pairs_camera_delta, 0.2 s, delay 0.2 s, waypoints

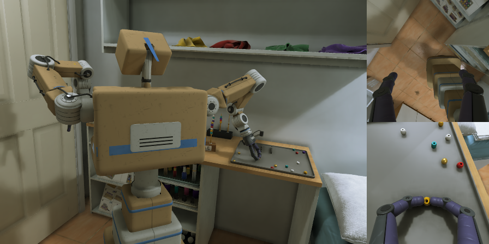R 411 203 1353, 44 90 -6, -49 19 -85, 10, tips 0 -15 130, 0 11 130. L -514 32 1302, -5 97 25, 91 -5 41, 126, tips 0 75 146, 0 -74 147. Base. Camera 521, 5 -97 -25

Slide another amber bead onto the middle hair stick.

R: position x=+0 y=-21 z=-2 grip=-10 thumb thumb_x=+0 thumb_y=+2 thumb_z=+0 index index_x=+0 index_y=-4 index_z=-1 | L: position x=+0 y=+0 z=+0 rotation rx=+0.1 ry=+0.0 rz=+0.0 | base forward=+0 left=+0 turn_left=+0.0
